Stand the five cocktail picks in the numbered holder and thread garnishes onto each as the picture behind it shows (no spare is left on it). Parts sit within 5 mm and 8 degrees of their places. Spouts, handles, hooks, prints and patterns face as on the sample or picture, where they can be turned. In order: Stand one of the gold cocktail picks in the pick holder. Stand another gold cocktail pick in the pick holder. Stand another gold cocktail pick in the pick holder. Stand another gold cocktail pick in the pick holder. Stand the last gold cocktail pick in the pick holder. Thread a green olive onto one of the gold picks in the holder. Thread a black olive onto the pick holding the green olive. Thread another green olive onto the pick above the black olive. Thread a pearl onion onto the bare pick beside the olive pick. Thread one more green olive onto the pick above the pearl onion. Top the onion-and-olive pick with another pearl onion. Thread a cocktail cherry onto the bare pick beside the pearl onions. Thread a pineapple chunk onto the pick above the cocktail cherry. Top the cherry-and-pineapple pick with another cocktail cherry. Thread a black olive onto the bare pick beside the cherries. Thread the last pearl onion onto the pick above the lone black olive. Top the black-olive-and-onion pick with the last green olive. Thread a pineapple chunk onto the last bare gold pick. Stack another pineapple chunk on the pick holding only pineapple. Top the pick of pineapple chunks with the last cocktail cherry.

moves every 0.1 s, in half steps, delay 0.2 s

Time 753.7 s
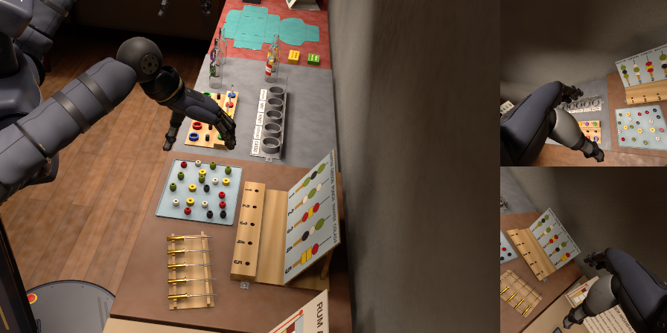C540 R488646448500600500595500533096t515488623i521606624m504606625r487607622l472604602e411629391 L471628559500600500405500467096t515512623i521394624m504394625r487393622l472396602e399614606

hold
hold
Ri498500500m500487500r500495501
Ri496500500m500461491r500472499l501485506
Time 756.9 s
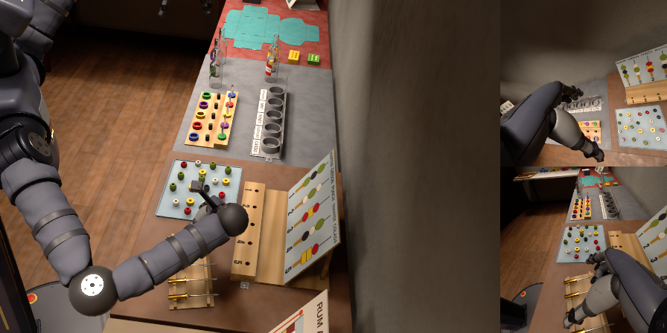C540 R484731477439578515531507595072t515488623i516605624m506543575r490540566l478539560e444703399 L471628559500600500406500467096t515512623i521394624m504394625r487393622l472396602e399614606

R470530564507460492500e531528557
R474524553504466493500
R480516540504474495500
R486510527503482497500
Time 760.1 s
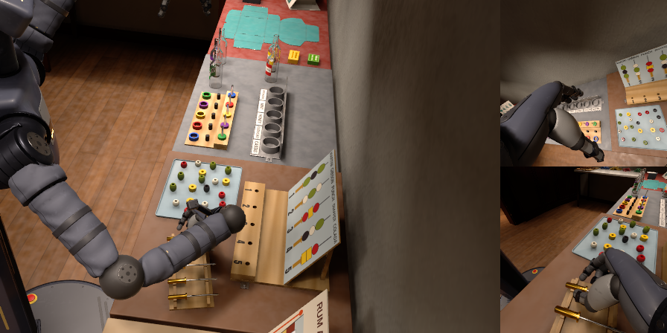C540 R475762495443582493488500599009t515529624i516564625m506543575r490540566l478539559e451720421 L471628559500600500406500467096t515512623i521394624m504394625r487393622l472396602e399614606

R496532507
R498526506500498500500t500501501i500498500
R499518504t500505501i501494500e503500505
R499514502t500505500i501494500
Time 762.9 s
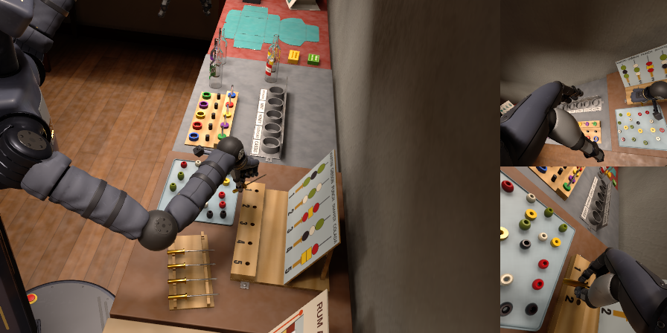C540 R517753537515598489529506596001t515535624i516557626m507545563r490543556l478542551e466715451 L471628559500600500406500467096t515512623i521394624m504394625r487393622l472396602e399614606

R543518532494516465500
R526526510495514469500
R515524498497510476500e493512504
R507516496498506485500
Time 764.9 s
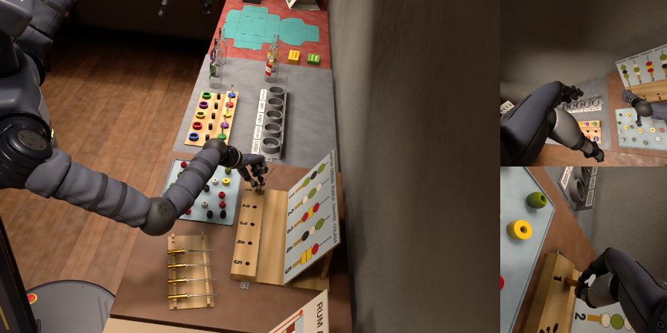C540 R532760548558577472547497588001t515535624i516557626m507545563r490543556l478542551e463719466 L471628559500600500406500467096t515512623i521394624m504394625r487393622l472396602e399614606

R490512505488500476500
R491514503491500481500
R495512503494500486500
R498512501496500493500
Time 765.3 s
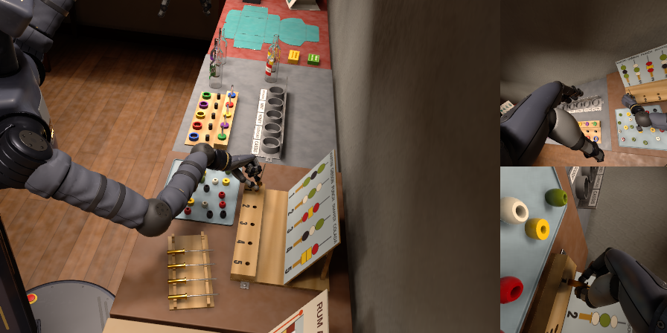C540 R530762549571562466546496589001t515535624i516557626m507545563r490543556l478542551e461722468 L471628559500600500406500467096t515512623i521394624m504394625r487393622l472396602e399614606

R498512499
R500510500
R500506500
R500504500
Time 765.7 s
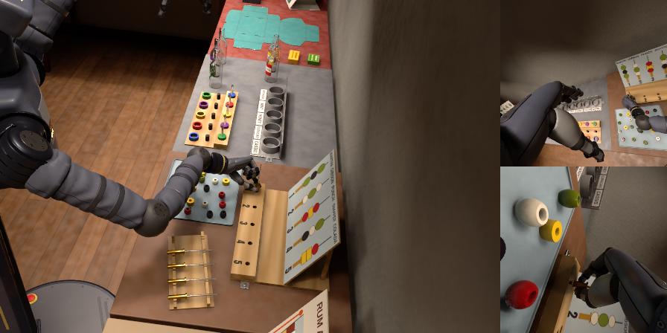C540 R530764549574558465546496589001t515535624i516557626m507545563r490543556l478542551e459724469 L471628559500600500406500467096t515512623i521394624m504394625r487393622l472396602e399614606

Rt503511496
hold
hold
Rt502506499i501493498
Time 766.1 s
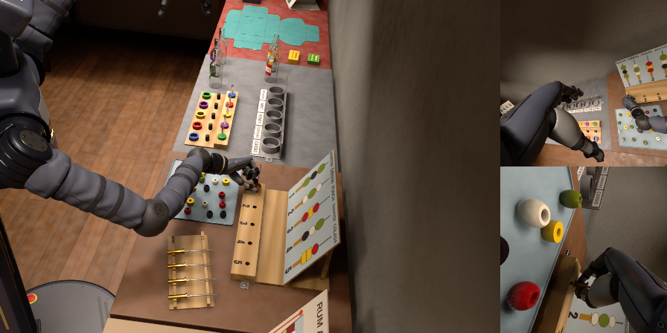C540 R530765549574558465546496589000t514536624i516557626m507545563r490543556l478542551e459724470 L471628559500600500406500467096t515512623i521394624m504394625r487393622l472396602e399614606

R498502499t500501500i500499500
Rt500499500i500501500
Rt500498500i500503500
Rt500497500i499504500
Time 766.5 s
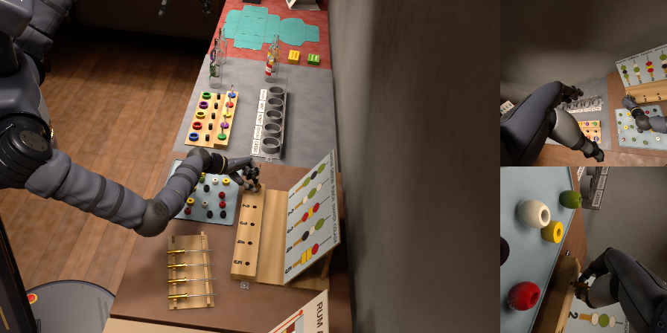C540 R530765549574558465546496589002t514534624i516558626m507545563r490543556l478542551e459724470 L471628559500600500406500467096t515512623i521394624m504394625r487393622l472396602e399614606

Rt500493500i499508500m500500502r500499502l500499501
R500498500t501495500i499506499m500498504r500497503l500498504
R493492502499500502500m500499507r500498506l501497504
R475480505502496509500m500500504l501499505
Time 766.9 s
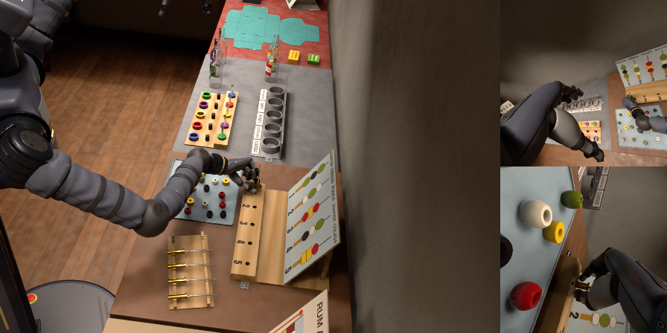C540 R530765549573558465546496589010t514530624i515564626m507545564r490542557l478541551e459724470 L471628559500600500406500467096t515512623i521394624m504394625r487393622l472396602e399614606

R459470505503494518500m500500502r500500503
R448466491505492526500i500499500m500500502r500500502l500500503e515488463
R447468474505490533500r500500502
R455476455506488537500r500500502l500500502
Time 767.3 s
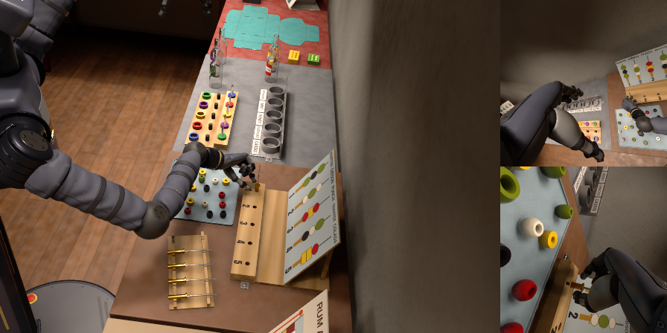C540 R523761550569565468543499590012t515528624i515566625m507544569r490541562l479540557e459724467 L471628559500600500406500467096t515512623i521394624m504394625r487393622l472396602e399614606

R463482443506488537500m499500502r500500502
R464486437506490537500t500501500m499500502r500500502l501500501
R464488437506490537500m500500502
R464488437506488537500m500500502
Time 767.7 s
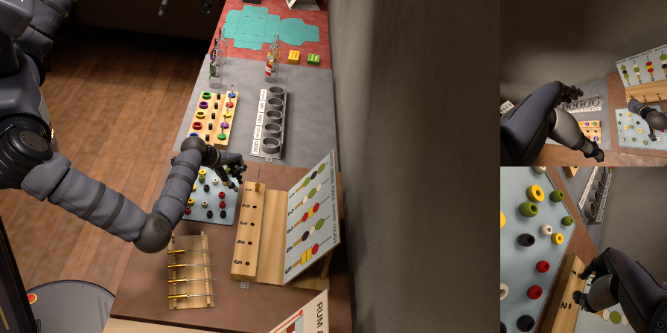C540 R514757542555580475536504593012t515528624i515566625m507543571r490541564l478539559e462721454 L471628559500600500406500467096t515512623i521394624m504394625r487393622l472396602e399614606

R467490436506488537500m500500502
R467492436506488537500
R467494436506488537500m500501501
R466496438503490538500
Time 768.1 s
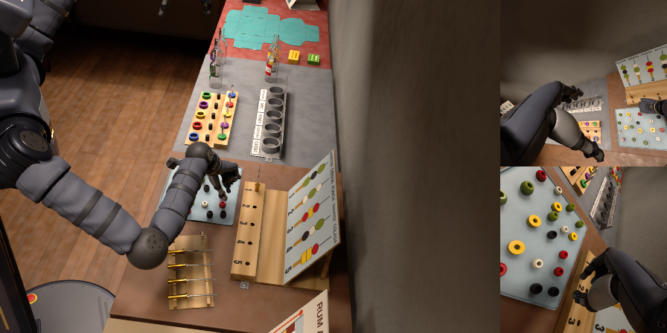C540 R506755530534592482526509596011t515529624i515566625m506543573r490541566l479539559e462717439 L471628559500600500406500467096t515512623i521394624m504394625r487393622l472396602e399614606

R468500438503490538500
R469504436506490537500
R469508436506488537500
R468512438506488537500
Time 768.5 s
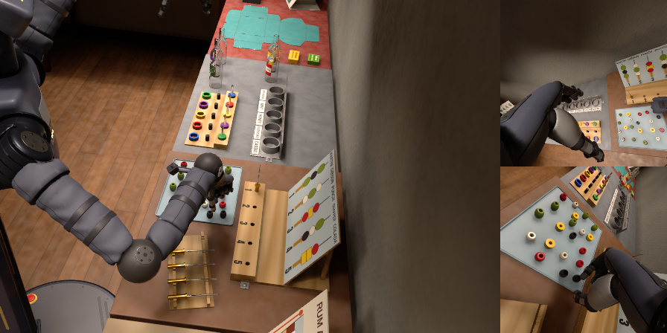C540 R497754515507599488514511598011t515529624i515566625m506544574r490541566l479539559e460714427 L471628559500600500406500467096t515512623i521394624m504394625r487393622l472396602e399614606

R470514439506488537500
R468516438506490537500
R468516440506490537500
R468518440506488537500
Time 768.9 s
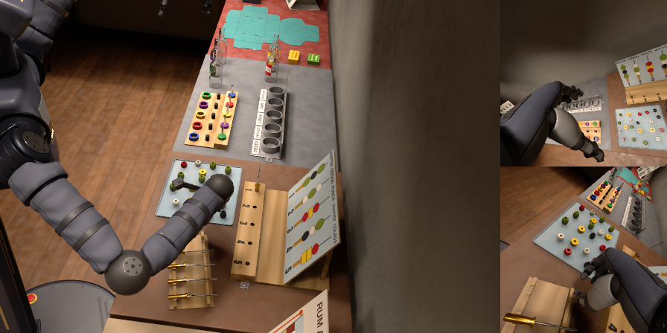C540 R490756504484598492504509600011t515529624i515566625m506544574r490541566l479539559e455712418 L471628559500600500406500467096t515512623i521394624m504394625r487393622l472396602e399614606

R470518441504488535500
R469518443504488535500
R471516450505490533500
R478512460503492524500
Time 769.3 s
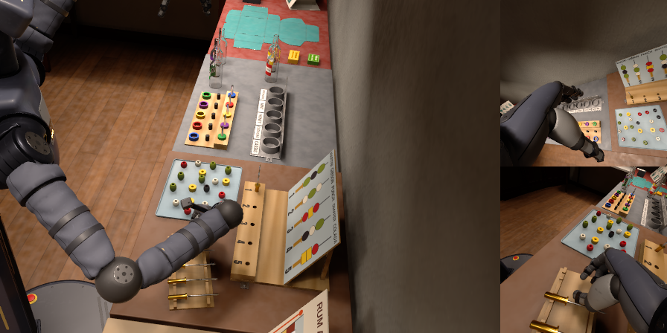C540 R482760491460591494494504600011t515529624i515566625m506544574r490541566l479539559e452713414 L471628559500600500406500467096t515512623i521394624m504394625r487393622l472396602e399614606

R485508473502494515500
R493504488500498508500
hold
hold
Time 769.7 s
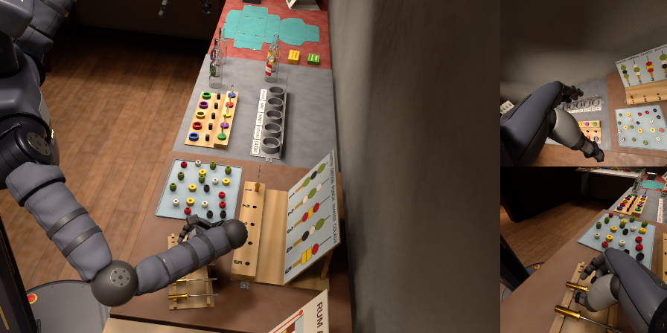C540 R477762482444582493487500599011t515529624i515565625m506544574r490541566l479539559e450714412 L471628559500600500406500467096t515512623i521394624m504394625r487393622l472396602e399614606

R498516506
R499530510
R499530510e503506511
R500522506t500504500i500497500
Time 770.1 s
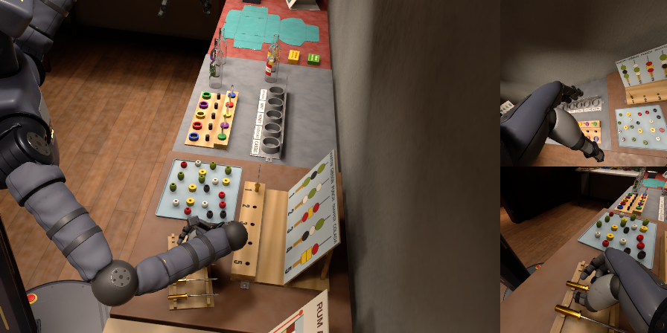C540 R477763482443582493488500599011t515529624i515565625m506544574r490541566l479539559e450715413 L471628559500600500406500467096t515512623i521394624m504394625r487393622l472396602e399614606

R499518502t500505500i500496500
R498516501i500496500
Rt500504500i500496500
R500502500t500504500i500496500
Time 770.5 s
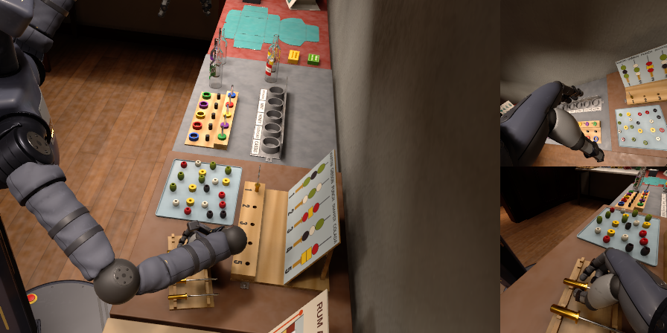C540 R476769483443582493488500599006t515532624i515563625m506544574r490541566l479539559e450716415 L471628559500600500406500467096t515512623i521394624m504394625r487393622l472396602e399614606

Rt500504500i501496500
Rt500505500
Rt500503499i500496499
Rt501507497i501492497m500500498r500500498l500500499
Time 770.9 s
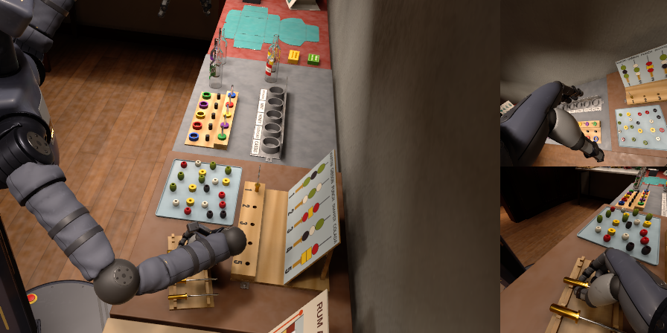C540 R476770483443582493488500599002t515535625i516560626m506544574r490541566l479539559e450716415 L471628559500600500406500467096t515512623i521394624m504394625r487393622l472396602e399614606

R500496500501500498500t501511496i502488496m500500497r500500497l500500497
R500480500498502491500i502489496m500500497l501500497
R501462504496506484500m500500497r500500497
R514452517497512476500m500500497r500500497l501501498
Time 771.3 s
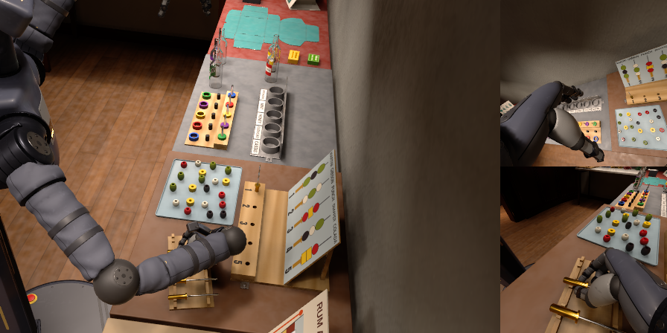C540 R477769483444583493488500599000t515536624i516558625m506544572r490541563l479539557e450716415 L471628559500600500406500467096t515512623i521394624m504394625r487393622l472396602e399614606

R532454532496516470500t501511496m500500497l500500498
R550466548495516467500m500500497r500500497l500500498
R563478561494516465500m500500497l500500498
R567484568494518465500
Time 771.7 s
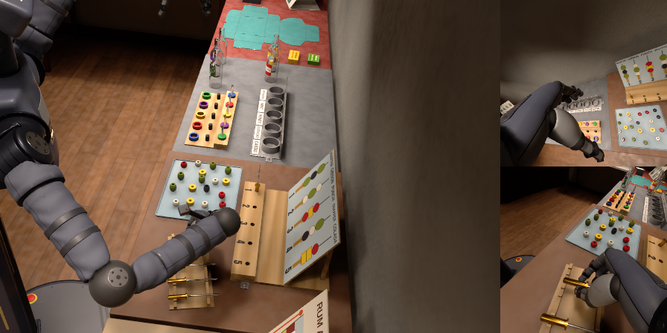C540 R482760488460591495497505600000t515536624i516558625m507544569r490541560l479540555e449712411 L471628559500600500406500467096t515512623i521394624m504394625r487393622l472396602e399614606

R567486568494518465500m500500497r500501498l500501498
R567486568494516465500
R568486566496516463500
R567486568496516463500m500501498r499501498l500501499
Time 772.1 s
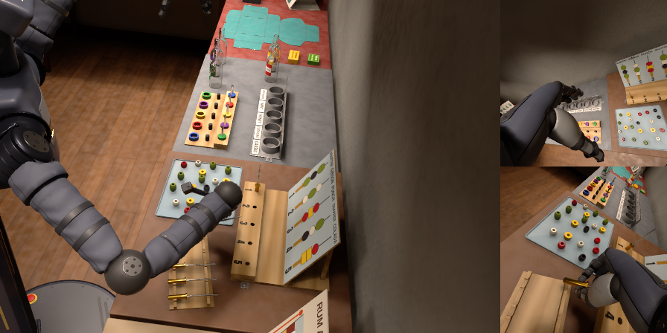C540 R497757502483598493511509599000t515536624i516558625m507544565r490541558l479540553e455712418 L471628559500600500406500467096t515512623i521394624m504394625r487393622l472396602e399614606

R567488568494518463500
R567490568494518465500
R566490566494516465500e525496562
R565494561494516463500
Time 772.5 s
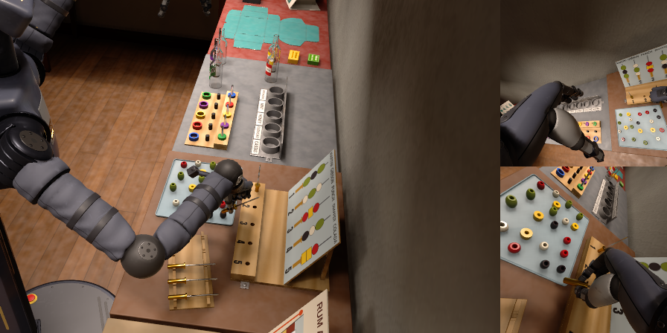C540 R513754516508599490526507596000t515536624i516558625m507545563r490542556l478541551e461712430 L471628559500600500406500467096t515512623i521394624m504394625r487393622l472396602e399614606

R561500554494518463500
R546512535494518465500
R531520515493516467500
R518526501496512472500
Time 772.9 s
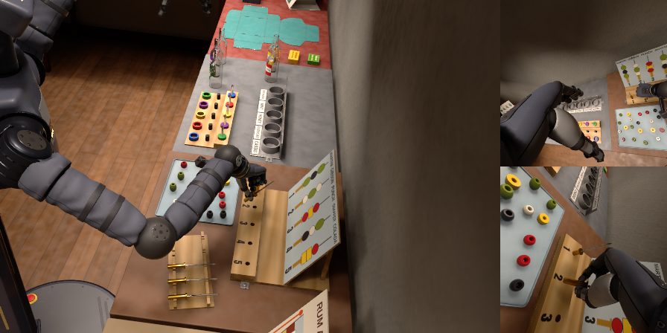C540 R527753529531594484539503592000t515536624i516558625m507545563r490542556l478541551e466712443 L471628559500600500406500467096t515512623i521394624m504394625r487393622l472396602e399614606

R509520498497508480500
R503512497497504489500
hold
R500502500
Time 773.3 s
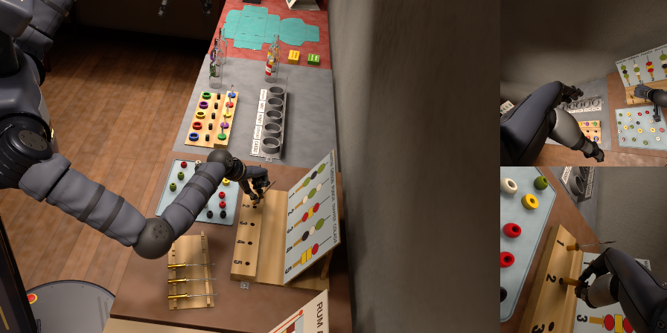C540 R531757529546586478546498589000t515536624i516558625m507545563r490542556l478541551e464716446 L471628559500600500406500467096t515512623i521394624m504394625r487393622l472396602e399614606

hold
hold
R499504498
R499508498
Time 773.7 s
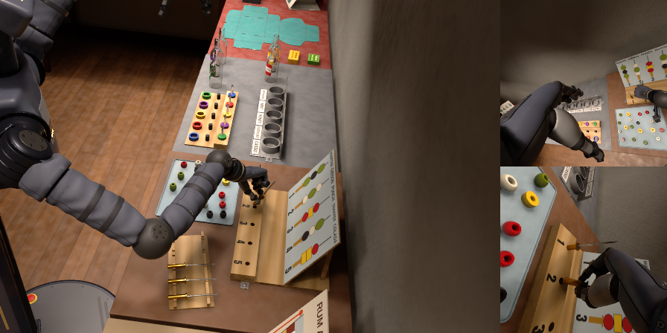C540 R531757529547586477546498589000t515536624i516558625m507545563r490542556l478541551e464717446 L471628559500600500406500467096t515512623i521394624m504394625r487393622l472396602e399614606

R501510498
R501508498
R500508500
R500506500499500496500
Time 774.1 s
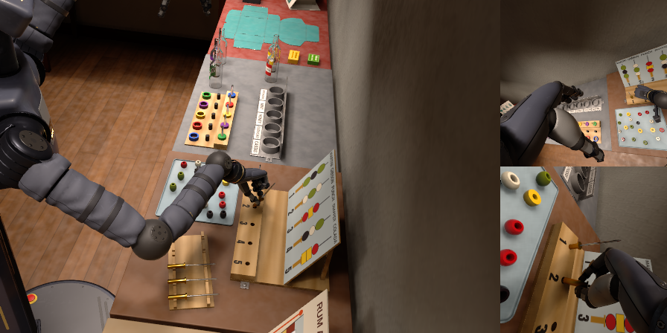C540 R531759529547586477546498589000t515536624i516558625m507545563r490542556l478541551e463717446 L471628559500600500406500467096t515512623i521394624m504394625r487393622l472396602e399614606

R495504503494500486500
R490504505488500476500
R488506507485500473500
R486508506486500471500
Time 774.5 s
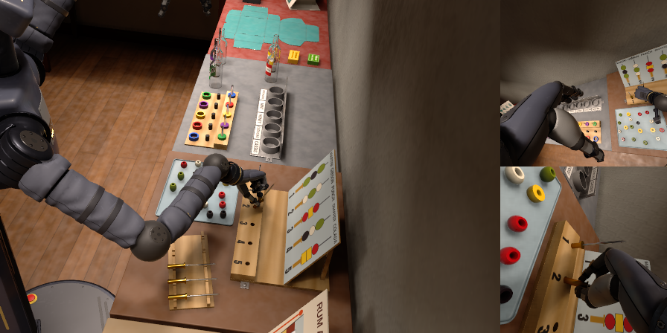C540 R531760529552581475546498589000t515536624i516558625m507545563r490542556l478541551e463719446 L471628559500600500406500467096t515512623i521394624m504394625r487393622l472396602e399614606

R488510507487500473500t502511497r500501500
R488512505488500476500
R493510504490500478500
R493512502492500483500
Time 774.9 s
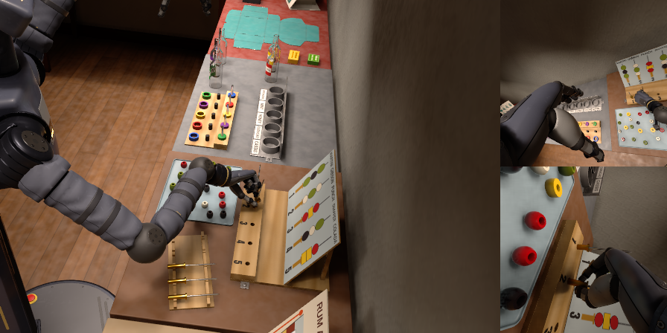C540 R529761530566568468546498589000t515536624i516558625m507545563r490542556l478541551e460723448 L471628559500600500406500467096t515512623i521394624m504394625r487393622l472396602e399614606

R496512501495500490500
R498512501
R500510500
R500508500
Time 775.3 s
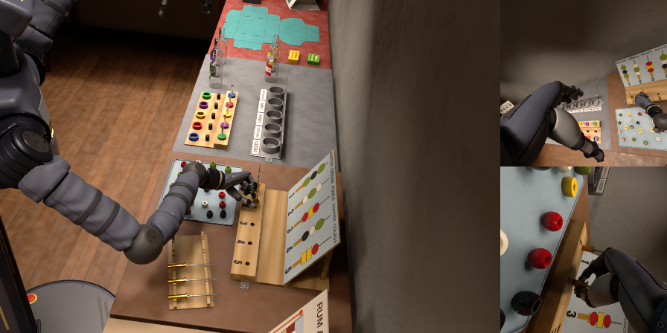C540 R528764530574557464545497589000t516536624i516558625m507545563r490543556l478541551e458726450 L471628559500600500406500467096t515512623i521394624m504394625r487393622l472396602e399614606

R500506500
hold
hold
hold
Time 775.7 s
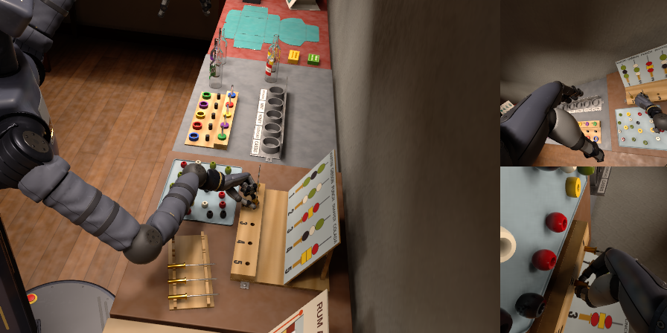C540 R528765530574557464545497589000t515537624i516558625m507545563r490543556l478541551e457727450 L471628559500600500406500467096t515512623i521394624m504394625r487393622l472396602e399614606

R498502499t502507498i501492498
Rt500502499i500498499
Rt500499500i500501500
R500502500t500498500i500502500
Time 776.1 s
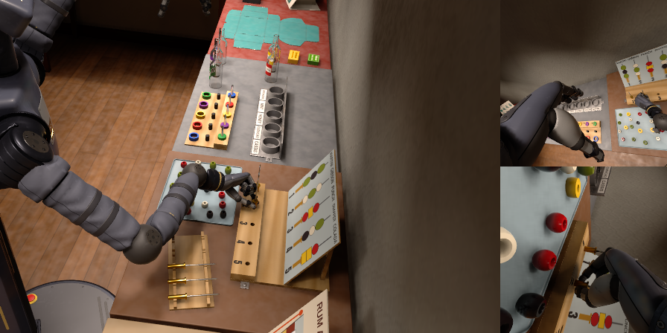C540 R528765530574557464545497589000t515536624i516559625m507545563r490543556l478541551e457727450 L471628559500600500406500467096t515512623i521394624m504394625r487393622l472396602e399614606

Rt501497500i500503500
Rt501495500i500504500m500500501
Rt500494500i499505500m500501503r500498504l500499504
R491492503501498502500m500499506r500499504l500499503e507492496
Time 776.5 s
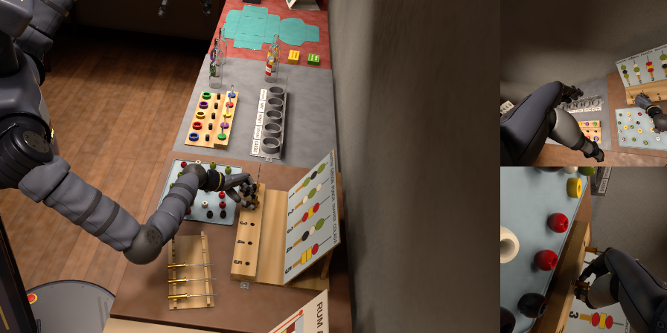C540 R528765530574558464545498589005t515534624i516562625m507545563r490543556l478541551e457727450 L471628559500600500406500467096t515512623i521394624m504394625r487393622l472396602e399614606

R473480507501496511500t500497500m500497506r500498507l501498506
R458470502503494520500t500499500i500499500m500498506l501499504
R449464489505492526500i500499500m499501504r500499505l501499504
R449468474505490533500m499501504r500500502
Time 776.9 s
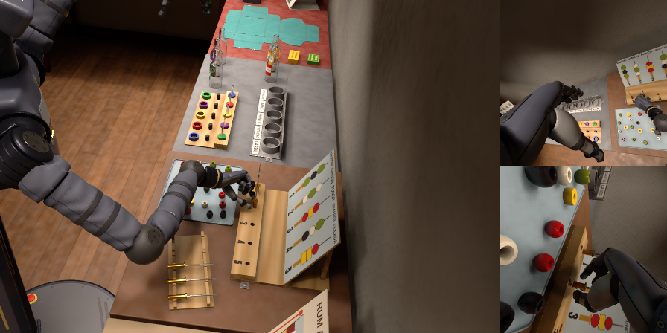C540 R524763531571562466543499590011t515528624i515566625m507543569r490541562l478540556e458725449 L471628559500600500406500467096t515512623i521394624m504394625r487393622l472396602e399614606

R458476458506490537500r500500502
R465484450506490537500l500500501
R468486445506490537500m500500501
R469486443506488537500
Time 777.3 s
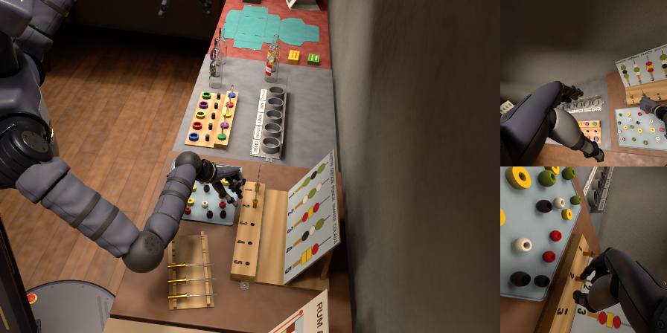C540 R514758527559576473537504593011t515528624i515565626m506544573r490540565l479539559e459721440 L471628559500600500406500467096t515512623i521394624m504394625r487393622l472396602e399614606

R469486443506488537500
R471488443506490537500
R471492443506490537500
R472494441506490537500
